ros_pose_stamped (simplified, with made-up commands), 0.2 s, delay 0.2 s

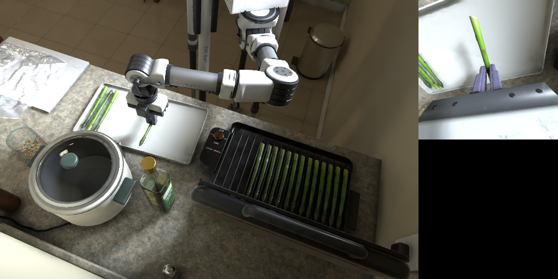R 483 -416 990, 1 -2 -100, 52 85 -1, 9. Base. Camera 1008 -377 1756, -47 14 -87, 24 97 3
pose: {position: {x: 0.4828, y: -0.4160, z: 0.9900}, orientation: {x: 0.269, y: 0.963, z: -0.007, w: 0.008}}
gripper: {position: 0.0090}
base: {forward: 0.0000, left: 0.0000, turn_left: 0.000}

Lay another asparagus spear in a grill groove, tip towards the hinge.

pose: {position: {x: 0.5699, y: -0.3180, z: 1.0124}, orientation: {x: 0.280, y: 0.960, z: -0.006, w: 0.015}}
gripper: {position: 0.0074}
base: {forward: -0.0002, left: 0.0000, turn_left: 0.000}
